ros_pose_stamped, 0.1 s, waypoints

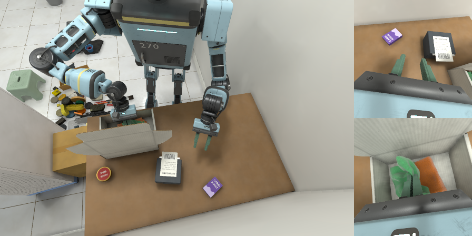R 485 -112 106, 54 20 -82, 31 -95 -3, 3. L 547 239 144, 70 -11 -70, -16 -99 -1, 40. Base. Camera 774 115 901, -43 0 -90, -8 100 4
right_pose: {position: {x: 0.4847, y: -0.1118, z: 0.1057}, orientation: {x: -0.942, y: -0.146, z: -0.295, w: 0.062}}
right_gripper: {position: 0.0031}
left_pose: {position: {x: 0.5466, y: 0.2385, z: 0.1440}, orientation: {x: 0.920, y: -0.075, z: 0.385, w: 0.027}}
left_gripper: {position: 0.0402}
base: {forward: 0.0000, left: 0.0000, turn_left: 0.000}

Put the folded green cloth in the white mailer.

right_pose: {position: {x: 0.4996, y: -0.1605, z: 0.0654}, orientation: {x: -0.949, y: -0.153, z: -0.263, w: 0.080}}
right_gripper: {position: 0.0000}
left_pose: {position: {x: 0.5467, y: 0.2384, z: 0.1431}, orientation: {x: 0.921, y: -0.074, z: 0.382, w: 0.027}}
base: {forward: -0.0002, left: -0.0002, turn_left: 0.001}
